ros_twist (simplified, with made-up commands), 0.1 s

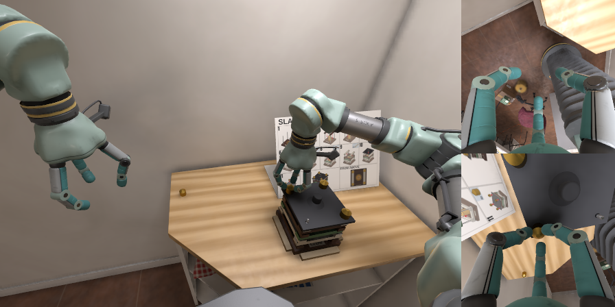R 433 -353 165, 0 0 -100, -58 82 0, 23, tips 0 -19 146, 19 4 146, -14 14 146. L 451 108 316, 0 0 -100, 0 -100 0, 63, tips 0 40 147, 35 -20 147, -35 -20 147. Base. Camera 107 -34 604, 74 -29 -61, -36 -93 0

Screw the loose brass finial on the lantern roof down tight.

right_twist: {linear: {x: 0.099, y: 0.200, z: 0.045}, angular: {x: 0.00, y: 0.00, z: 0.00}}
right_gripper: {position: 0.031}
right_thumb: {thumb_x: 0.000, thumb_y: -0.032, thumb_z: 0.007}
right_index: {index_x: 0.011, index_y: 0.035, index_z: 0.007}
right_middle: {middle_x: -0.044, middle_y: 0.003, middle_z: 0.000}
left_twist: {linear: {x: -0.005, y: 0.002, z: 0.002}, angular: {x: 0.00, y: 0.00, z: 0.00}}
left_gripper: {position: 0.064}
left_thumb: {thumb_x: 0.000, thumb_y: 0.000, thumb_z: 0.000}
left_index: {index_x: 0.000, index_y: 0.000, index_z: 0.000}
left_middle: {middle_x: 0.000, middle_y: 0.000, middle_z: 0.000}
cmd_vel: {linear: {x: 0.000, y: 0.000}, angular: {z: 0.00}}
